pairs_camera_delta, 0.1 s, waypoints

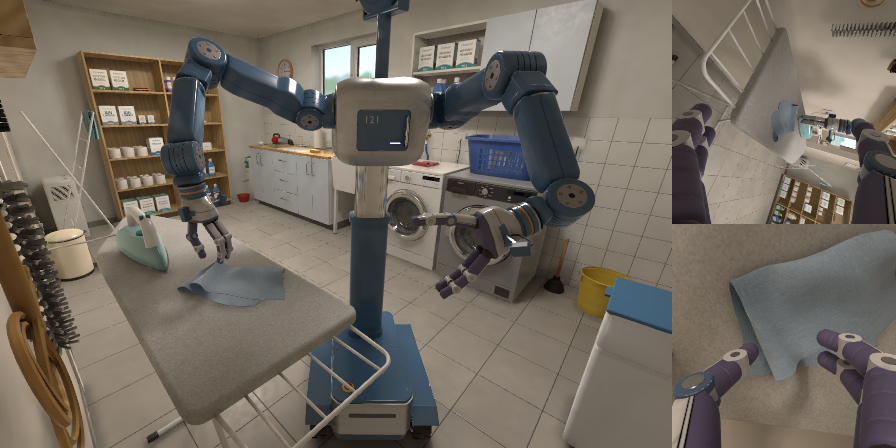R -310 72 764, 11 92 37, 90 7 -44, 55, tips 0 -33 149, 12 38 147, -12 40 147. L 176 58 554, -91 39 10, -40 -86 -32, 126, tips 0 76 146, 12 -74 147, -12 -74 147. Camera 1296, 0 -94 -34

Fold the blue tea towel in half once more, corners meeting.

R: position x=-17 y=+5 z=+6 rotation rx=-0.8 ry=-7.2 rz=+0.3 grip=-8 thumb thumb_x=+0 thumb_y=+7 thumb_z=-3 index index_x=+0 index_y=+1 index_z=+0 middle middle_x=+0 middle_y=-2 middle_z=+0 | L: position x=+0 y=+0 z=+0 rotation rx=+0.0 ry=-0.1 rz=+0.1 thumb thumb_x=+0 thumb_y=+0 thumb_z=-1 index index_x=+0 index_y=+1 index_z=+0 middle middle_x=+0 middle_y=+0 middle_z=+0
